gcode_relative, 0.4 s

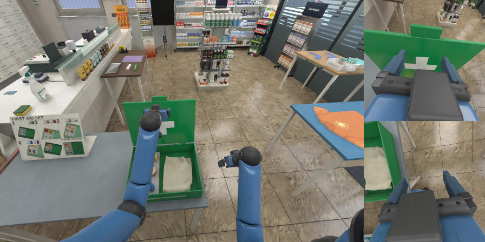R 492 -282 981, 42 0 -91, 4 -100 2, 94. L 710 64 1173, 89 -6 -46, -8 -100 -3, 94. Base. Camera 113 -7 1648, 73 -6 -68, -8 -100 0

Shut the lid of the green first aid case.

T1 G91 G1 X-53.4 Y-76.9 Z15.5 A1.0 B-3.3 C-7.7 S94.0
T2 G91 G1 X16.0 Y-0.8 Z45.3 A-1.6 B-6.4 C4.7 S93.6
